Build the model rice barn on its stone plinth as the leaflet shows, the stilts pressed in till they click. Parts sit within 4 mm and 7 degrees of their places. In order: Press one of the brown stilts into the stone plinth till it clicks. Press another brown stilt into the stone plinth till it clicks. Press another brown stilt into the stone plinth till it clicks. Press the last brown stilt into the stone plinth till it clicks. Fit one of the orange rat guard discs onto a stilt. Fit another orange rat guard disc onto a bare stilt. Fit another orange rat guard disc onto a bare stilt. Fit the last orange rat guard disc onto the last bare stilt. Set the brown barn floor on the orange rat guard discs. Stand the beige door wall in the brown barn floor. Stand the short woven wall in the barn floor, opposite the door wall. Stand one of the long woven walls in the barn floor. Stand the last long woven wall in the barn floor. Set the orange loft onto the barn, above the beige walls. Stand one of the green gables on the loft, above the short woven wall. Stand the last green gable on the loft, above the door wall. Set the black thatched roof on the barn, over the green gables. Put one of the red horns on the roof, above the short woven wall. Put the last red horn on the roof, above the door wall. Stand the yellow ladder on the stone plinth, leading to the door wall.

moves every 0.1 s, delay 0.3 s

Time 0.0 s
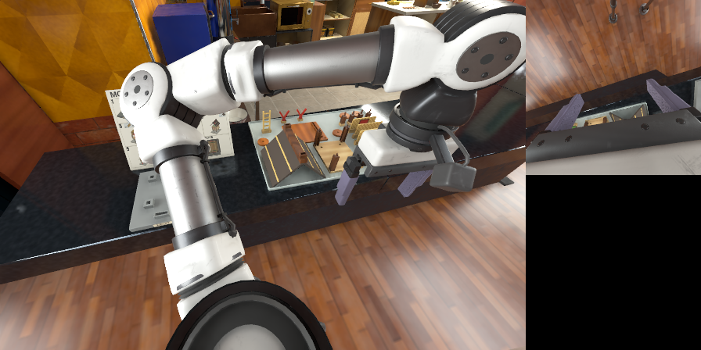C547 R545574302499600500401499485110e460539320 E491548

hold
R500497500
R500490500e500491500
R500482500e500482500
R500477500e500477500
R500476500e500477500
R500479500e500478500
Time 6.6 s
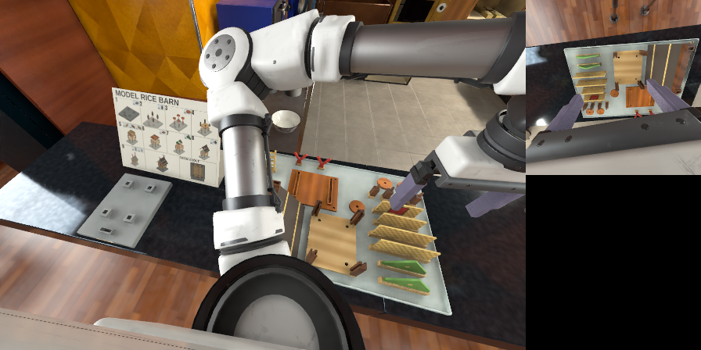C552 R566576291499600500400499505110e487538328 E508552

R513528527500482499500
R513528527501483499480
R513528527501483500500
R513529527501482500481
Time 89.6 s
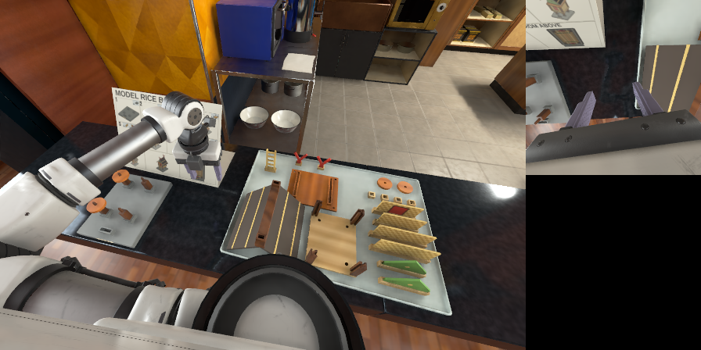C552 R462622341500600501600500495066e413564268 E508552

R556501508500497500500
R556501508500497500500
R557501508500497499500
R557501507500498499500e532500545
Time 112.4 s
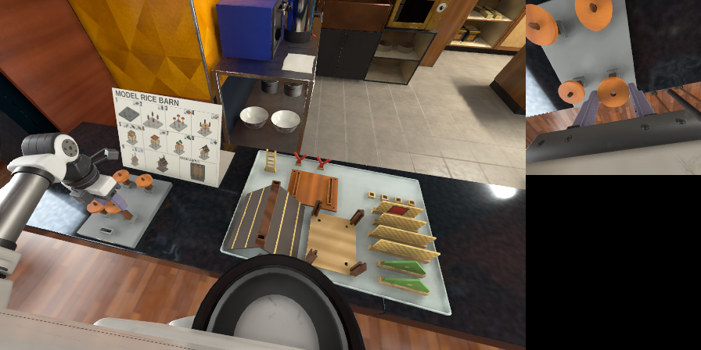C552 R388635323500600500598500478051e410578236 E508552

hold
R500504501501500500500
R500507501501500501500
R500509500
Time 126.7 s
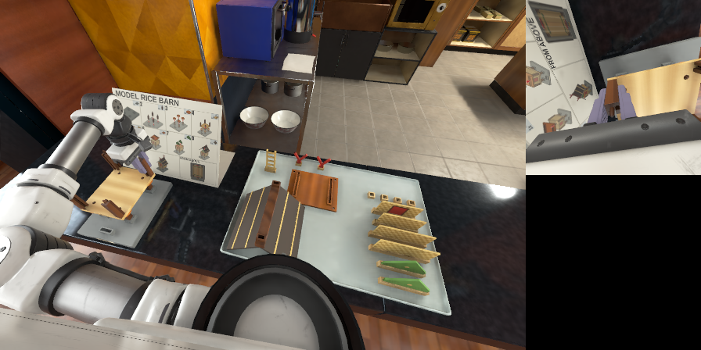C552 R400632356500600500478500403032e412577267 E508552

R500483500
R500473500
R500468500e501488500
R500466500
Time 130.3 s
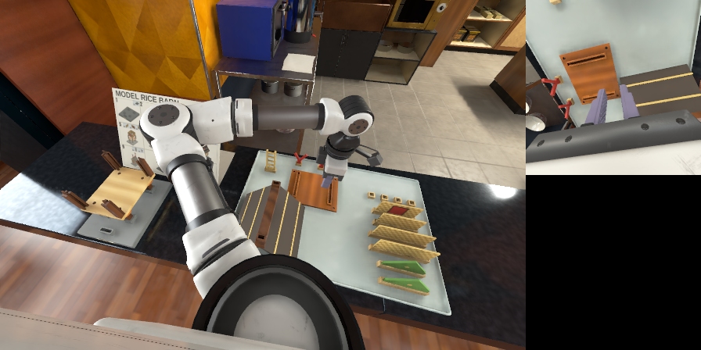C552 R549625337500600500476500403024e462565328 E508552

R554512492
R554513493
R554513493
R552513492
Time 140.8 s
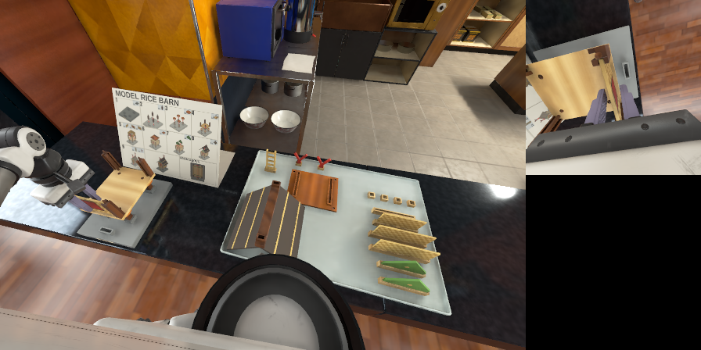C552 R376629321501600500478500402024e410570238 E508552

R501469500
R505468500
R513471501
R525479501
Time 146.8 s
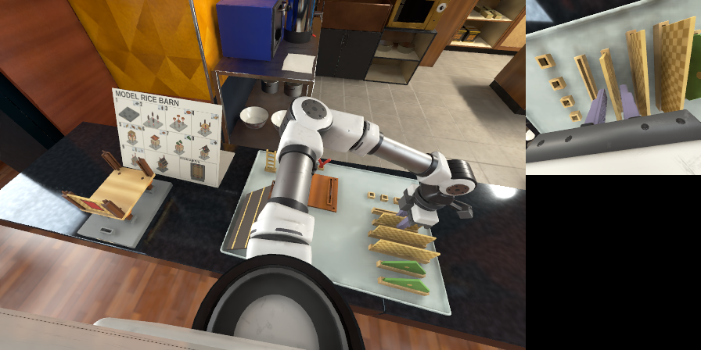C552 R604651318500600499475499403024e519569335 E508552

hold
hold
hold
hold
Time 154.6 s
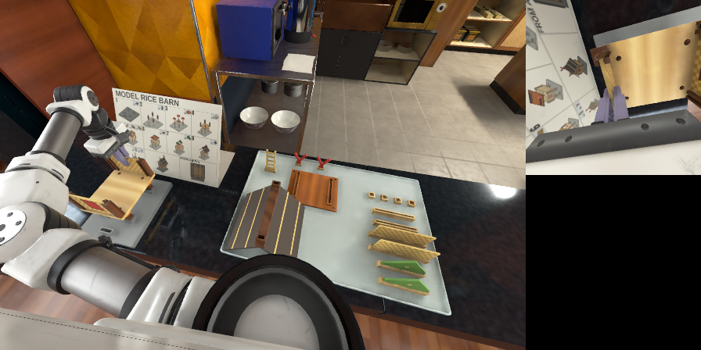C552 R385629360501600501478501403004e414573275 E508552

hold
hold
R500494500
R500483500
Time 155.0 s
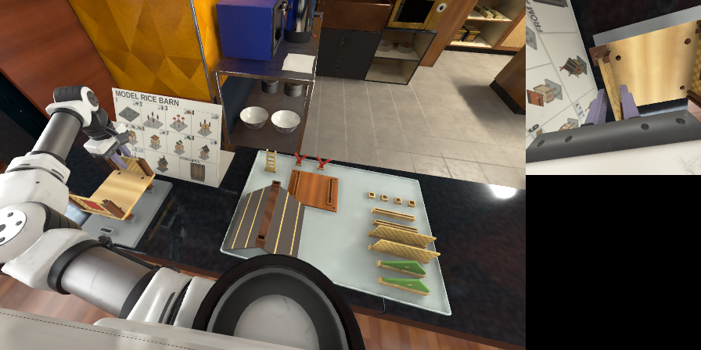C552 R385629360501600501478501402024e414573275 E508552

R500473500
R501467500
R502468500
R503471499
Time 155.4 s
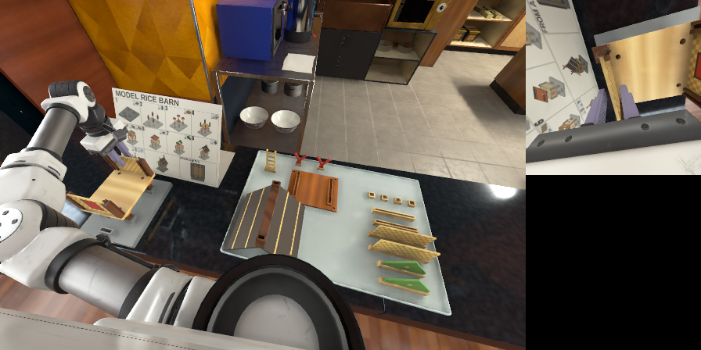C552 R385623360501600501478501402024e414570275 E508552

R510479497
R521489494
R534496490
R545499486
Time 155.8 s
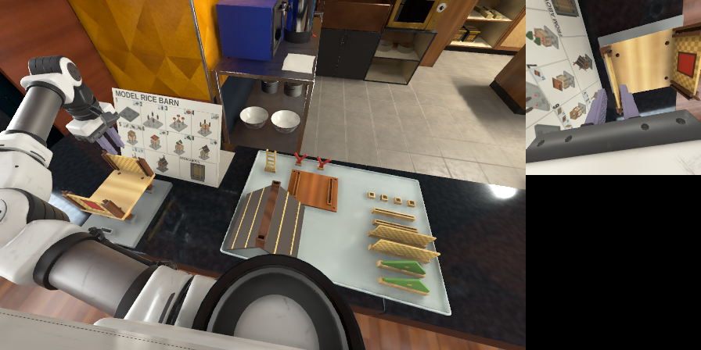C552 R387611359501600501478501403024e415563274 E508552

R552500484
R554502484
R554503484
R555504484
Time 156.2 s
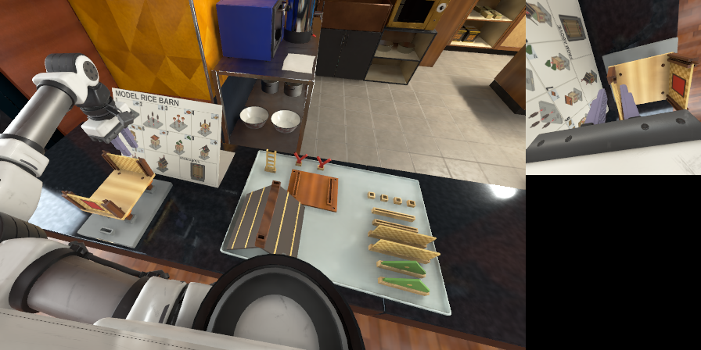C552 R405610354500600501478501403024e412562265 E508552

R555505484
R554505484
R554505484
R555505484500501499500
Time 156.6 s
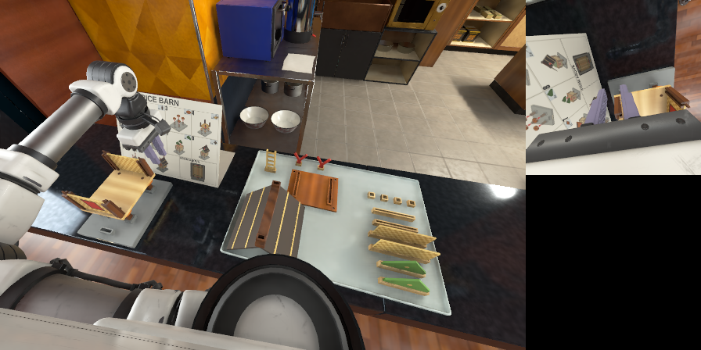C552 R428611347500600501478501403024e411562259 E508552

R555504484
R555504484
R555505484
R554505484e504499519
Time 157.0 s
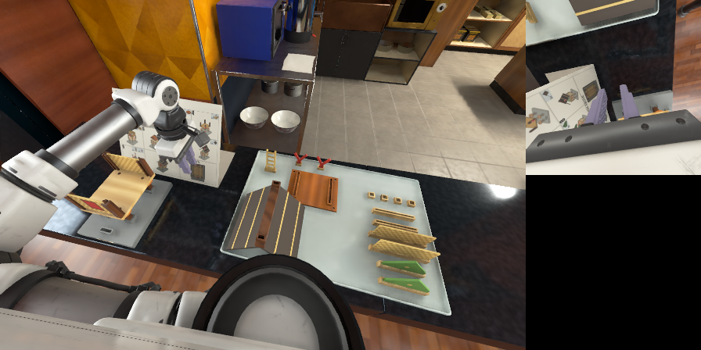C552 R451613340500600501477501403024e412561259 E508552

R554505484e506499524
R555505484
R555505484
R554504484
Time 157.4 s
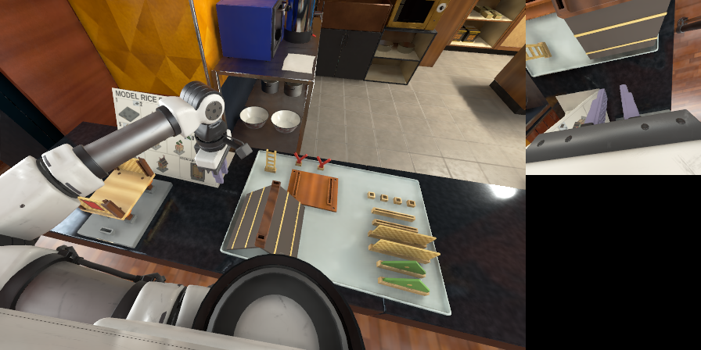C552 R474615333500600501477501403024e413560267 E508552

R554504484
R555505484
R555505484500501500500
R554505483
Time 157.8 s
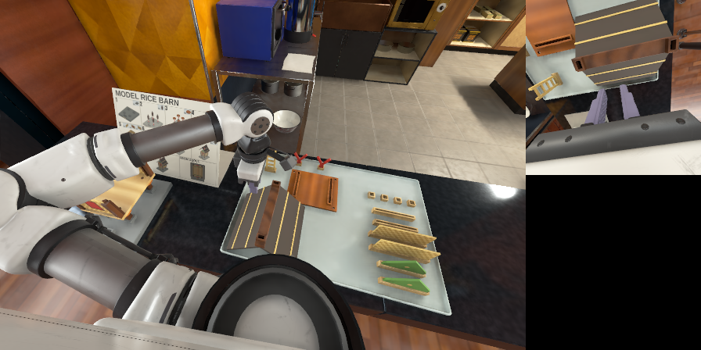C552 R498617326500600501477501403024e419556282 E508552

R554505483
R554505484
R555506484
R554507484499501499500
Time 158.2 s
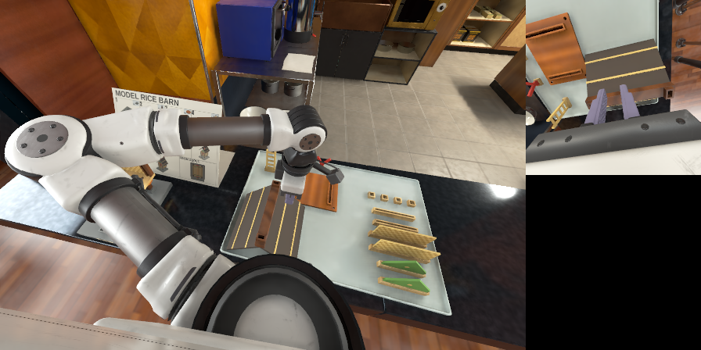C552 R521619319499600501476500403024e433552303 E508552

R554507483
R554508483500500499500
R554509484
R553510484
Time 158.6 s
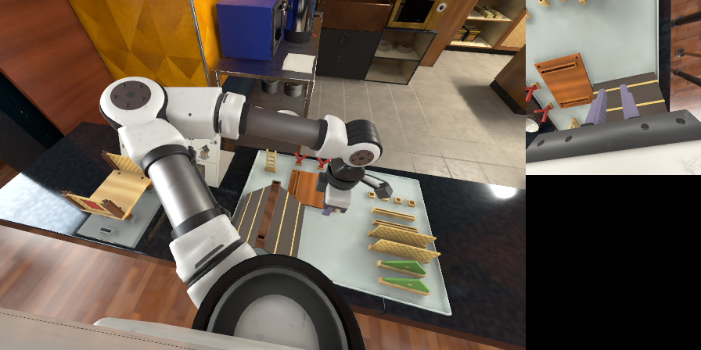C552 R544622312500600500475500403024e456550321 E508552

R553510484
R554509483
R554509483
R553510483500501500500
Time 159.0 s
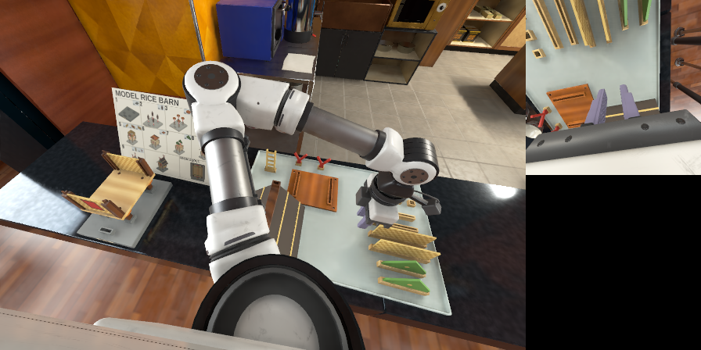C552 R567626306500600500476500403024e483550332 E508552

R549512485
R542515487
R530518491
R517520495
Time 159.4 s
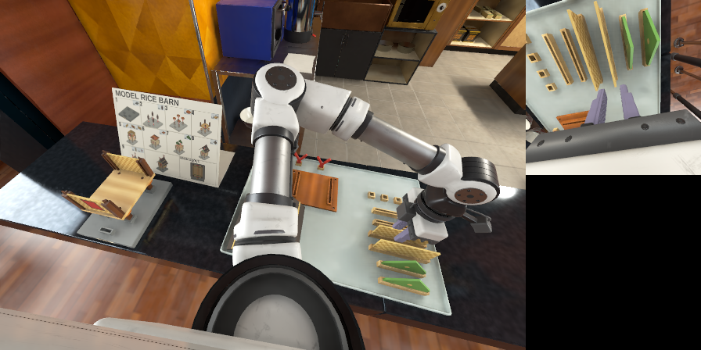C552 R589631299499600500475500403024e509553334 E508552

R507516498
R502508499
hold
hold
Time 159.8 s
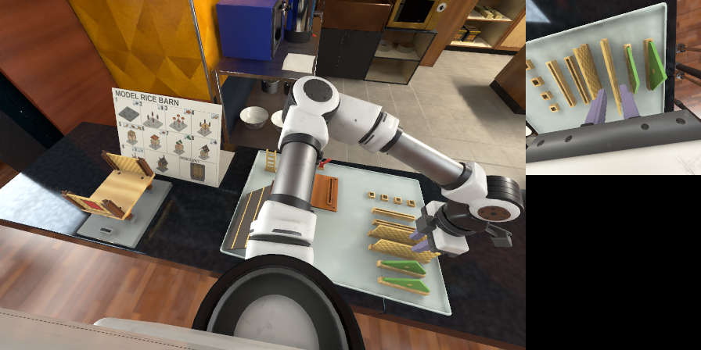C552 R598638296499600500475500403024e520558333 E508552

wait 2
R499509501
R499517502
R499522501
R500521501
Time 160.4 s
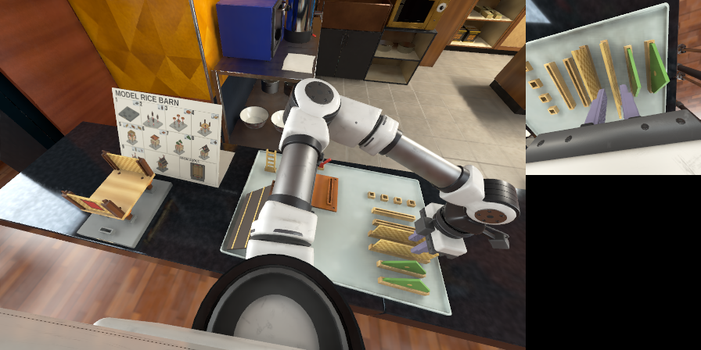C552 R598639296500600500475500403024e520559333 E508552

R500518500
R500512500
R500507500
hold
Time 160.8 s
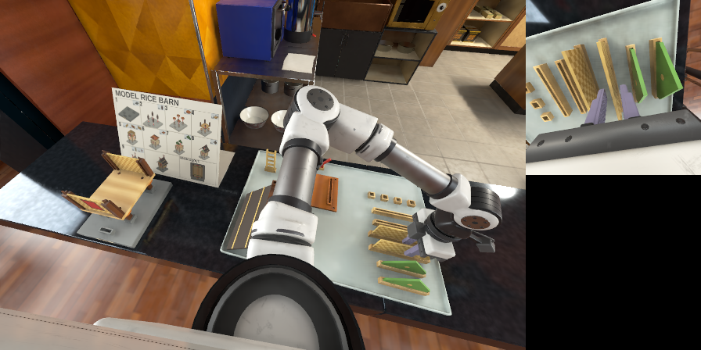C552 R598648297500600500475500403024e521564334 E508552

hold
R500499500500500500476
hold
R500500500
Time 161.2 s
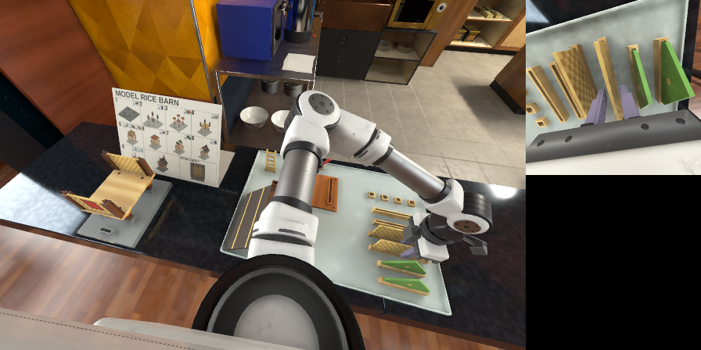C552 R598651296500600500475500403024e521565334 E508552

hold
hold
hold
hold
hold
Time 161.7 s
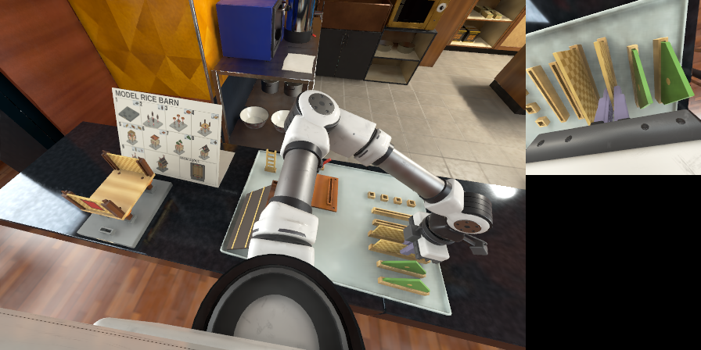C552 R598650296500600500475500403004e521565334 E508552

R500492500
R499483501
R495473502500499500500
R490467504500498500500
R478465507500495500500
R467466512500493500500
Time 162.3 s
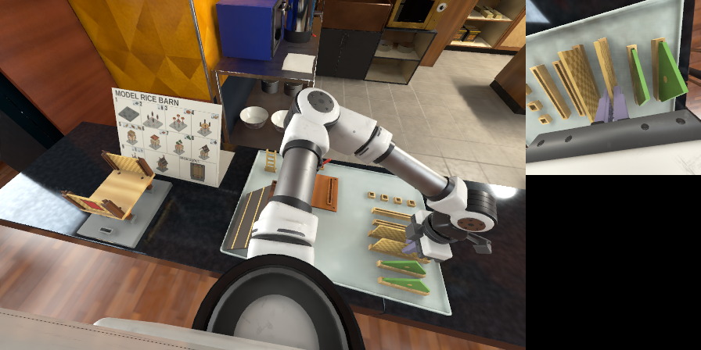C552 R598646297500600499475499403004e519561334 E508552

R460469515500491500500
R457472516499490500500
R455473516499490500500e444487494
R453474516500490501500
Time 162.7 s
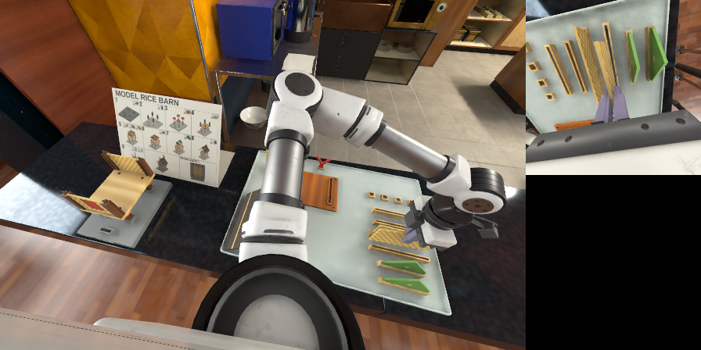C552 R587631300500600500483500401004e503551334 E508552

R453475515500490501500e444492487
R453477515499490501500e444507487
R452478516499490501500e444511484
R451480517500490501500e445505478
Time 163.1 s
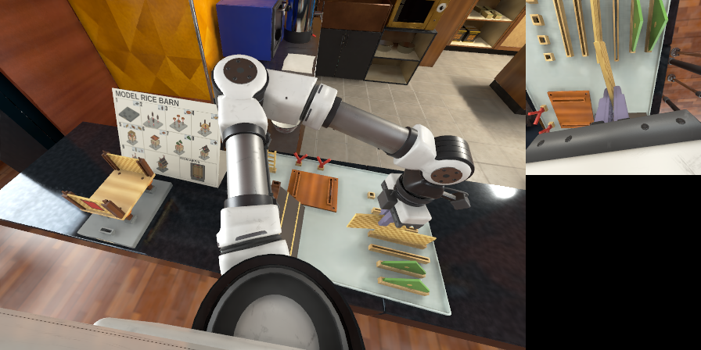C552 R568620307501600500498500400004e478547330 E508552

R450485517500490500500e446501471
R449490516500489500500e447503467
R447494516500489501500
R447495515500490501500
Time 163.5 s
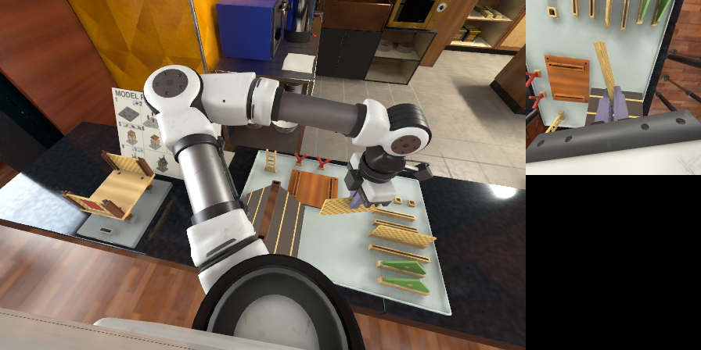C552 R547611314500600500513500401004e454549320 E508552

R447496515500490500500
R447496515500489500500e461502454
R446496515500489501500e467498453
R446495514500490501500
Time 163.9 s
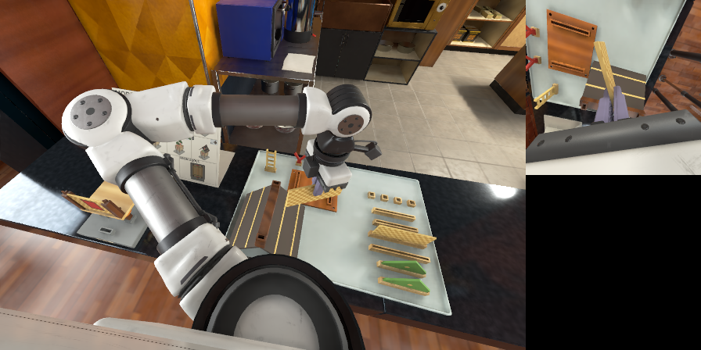C552 R524608320501600500528499404004e433552303 E508552

R447495513500490500500
R447496513500490500500
R446496513500490501500
R446496512500489501500
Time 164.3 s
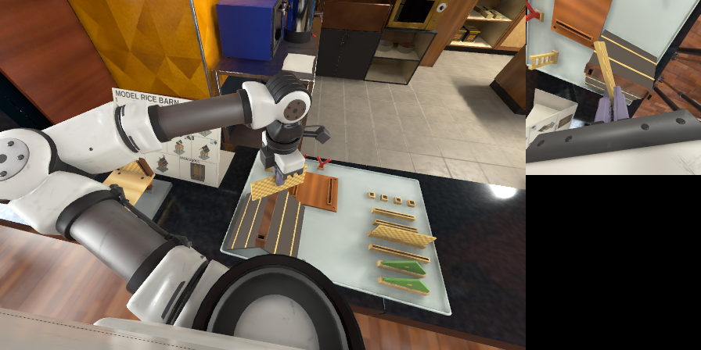C552 R501606326501600499543499410004e420554283 E508552

R446495511500489501500
R446496511500490501500
R446496510500490500500
R446496510500490500500
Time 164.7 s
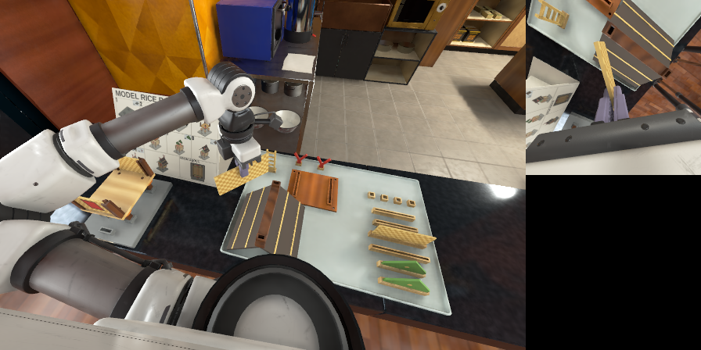C552 R478604331501600500557499418004e414557267 E508552

R445496509500490501500
R446496509500490501500
R446495508500490501500
R446495508500489501500e500494489
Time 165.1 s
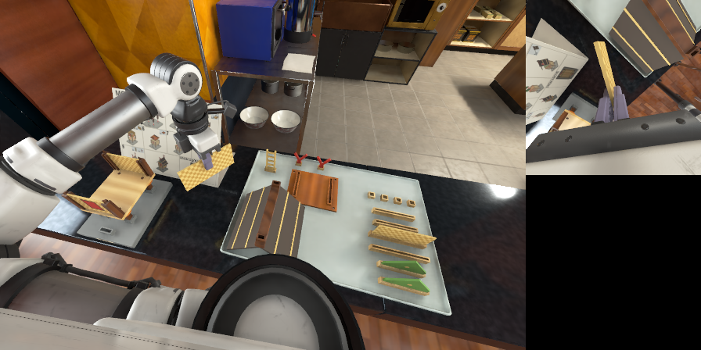C552 R455602336501600499568499427004e412558257 E508552

R446495507500489500500e501492492
R445495507501490500500
R445496506501490501500
R446497506500490501500
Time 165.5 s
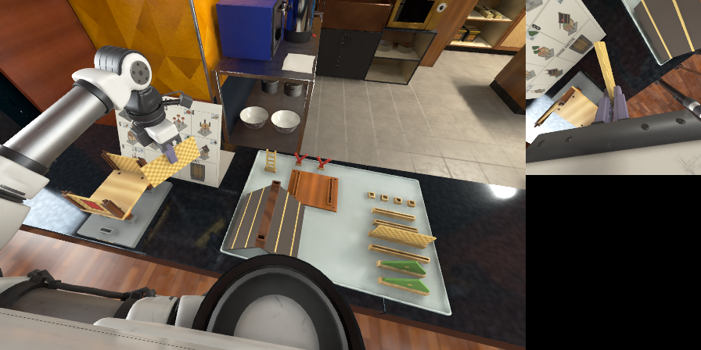C552 R432600339501600499579499439004e412557253 E508552

R446497505500490501500
R446498505500490501500
R445499504500489501500
R446499504500489501500
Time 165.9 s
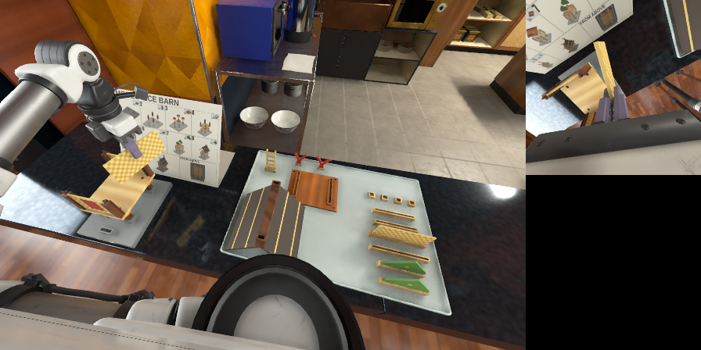C552 R409599341502600500587498451004e412557254 E508552

R446499504500490501500
R448500504500490501500
R454504503500491501500
R464508502500493501500
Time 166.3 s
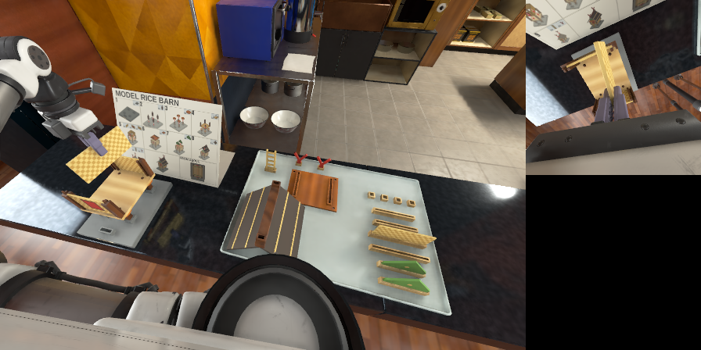C552 R385598343501600500594499466004e413557261 E508552

R478514502501496501500
R489517502501498501500
R497512502
R500504501
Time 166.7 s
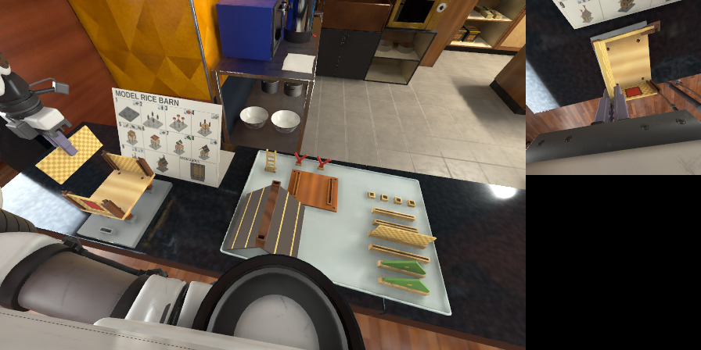C552 R367601343501600500597499477004e414559269 E508552

hold
hold
R500505501499500500500
R500510501
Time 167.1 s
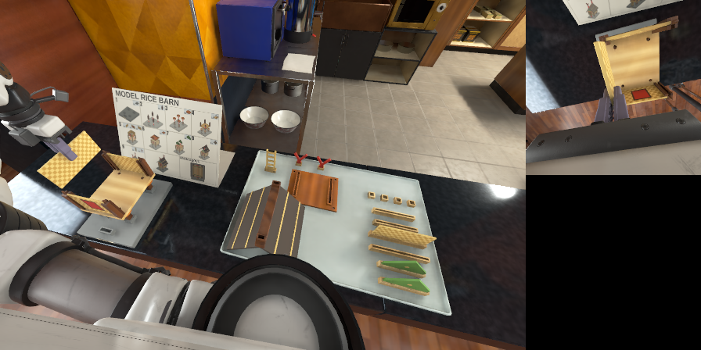C552 R365605344501600501598500478004e414560269 E508552

R500513500
R500513499
R500517500
R500521500
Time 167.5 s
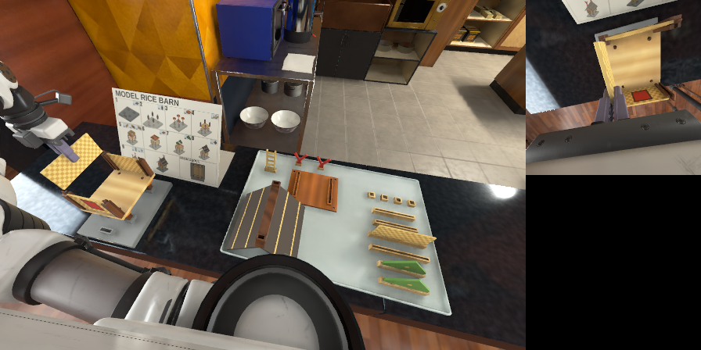C552 R365608344501600500598499478004e414562269 E508552

R500525500
R500527500
R500527500
R500525500
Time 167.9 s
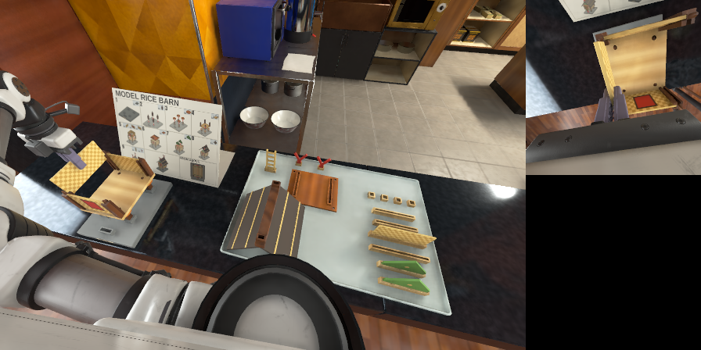C552 R365617344501600500598499478004e413566268 E508552

R499520500
R499514500
R500507499
hold
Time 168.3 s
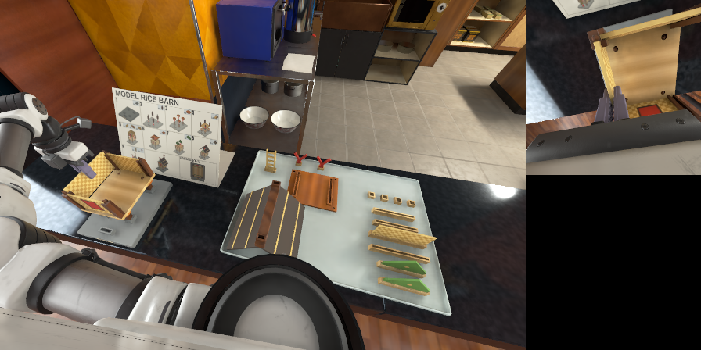C552 R365627344501600500598499478004e412571268 E508552

hold
hold
hold
R500502500500501500520
hold
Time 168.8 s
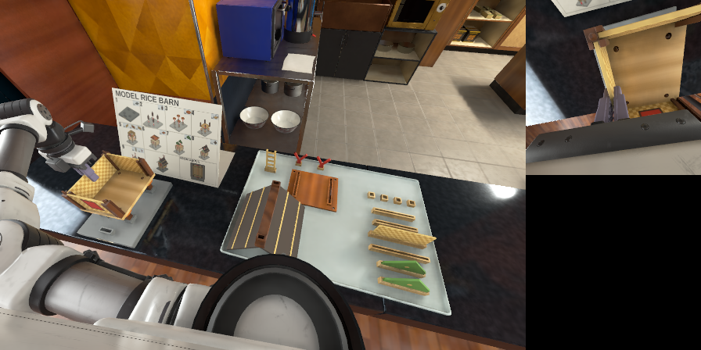C552 R365629344501600500598499478004e412572267 E508552

hold
hold
hold
hold
R500493500
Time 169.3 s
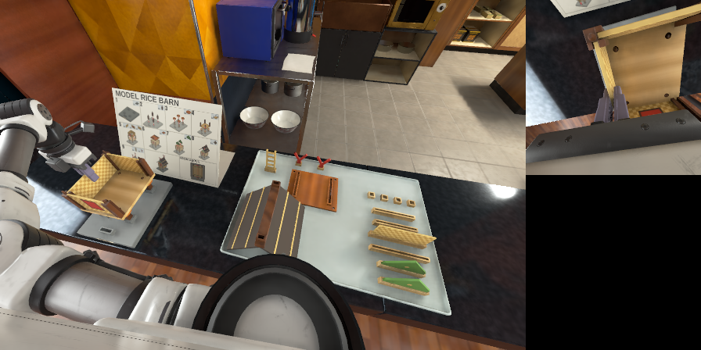C552 R365629344501600500597499477018e412572267 E508552

R500482500
R500473500
R500468500
R501468500
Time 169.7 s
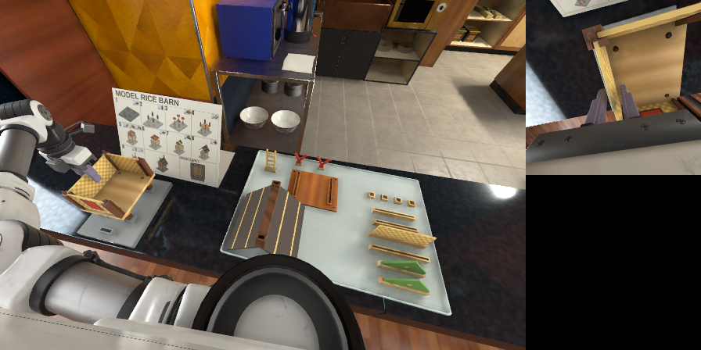C552 R365627344501600500597500477024e412570267 E508552

R503471500
R510478499500501499500
R521488497500504499500
R534496494500507500500
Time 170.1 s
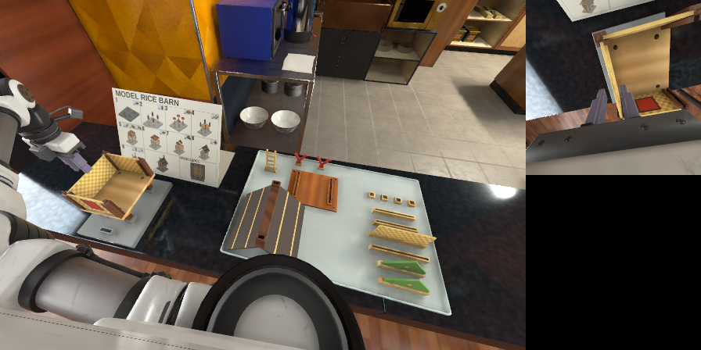C552 R365614344500600500597500477024e413564268 E508552

R546500493500509500500
R553501492500510500500
R555501492499511499500e497504477
R556501491499511499500e498504481
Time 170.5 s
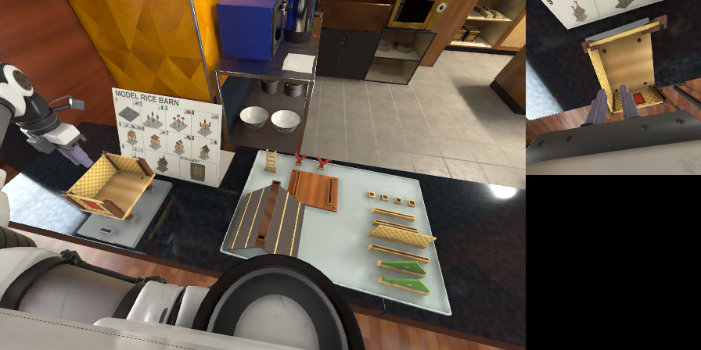C552 R376610342500600500595500470024e411562258 E508552

R556502491500511499500
R556502491500511499500
R557503492500510499500
R556505492500510500500
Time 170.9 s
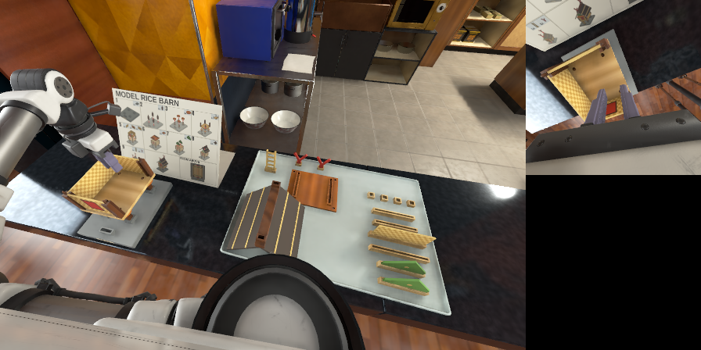C552 R400610338500600499589500455024e411563249 E508552

R556506492500511500500
R556506492500511499500
R557505492500511499500
R557505492500511499500
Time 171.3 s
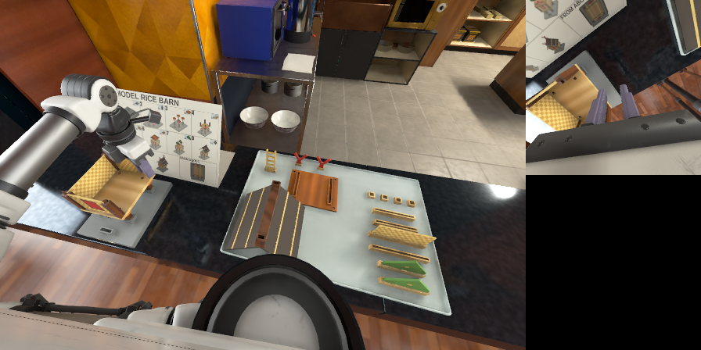C552 R424611335499600500581500442024e411562246 E508552

R556506492500511499500
R556506492500511499500
R556506492500511499500
R556505492500511499500
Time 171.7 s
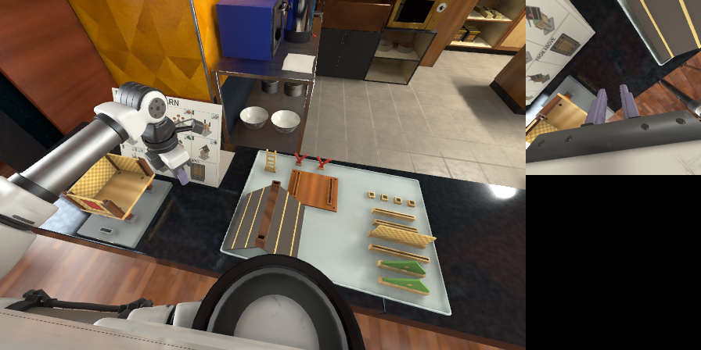C552 R448614331500600500571500429024e411562250 E508552

R556505491500511499500
R556506491500511500500
R556506492500511500500
R556505492500510499500
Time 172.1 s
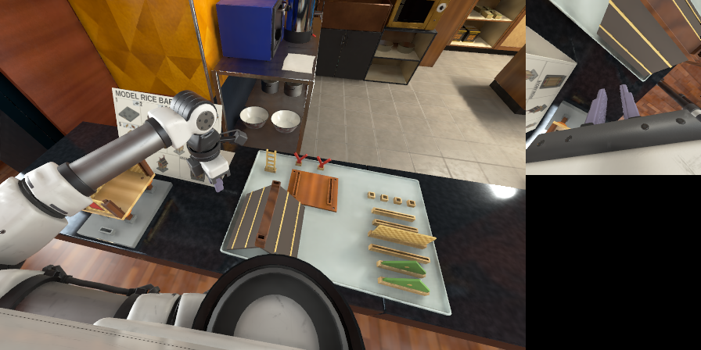C552 R472616327500600500558500419024e412561262 E508552

R556505491500510499500
R556506491500511500500e524499553
R555506491500511500500
R556506491500511499500
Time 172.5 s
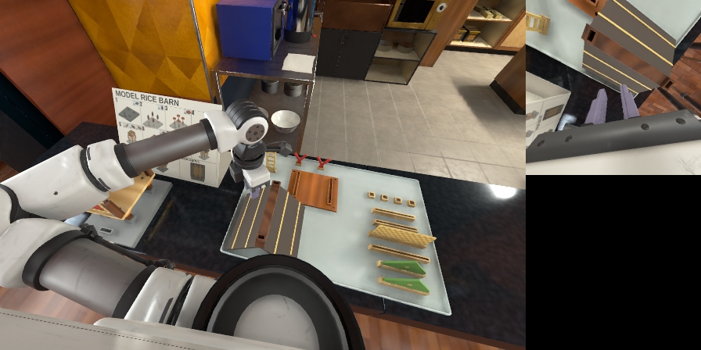C552 R495619324500600500545500411024e418559282 E508552

R556505491500511499500
R556506491500511500500
R555507491500510500500
R555508491500510499500
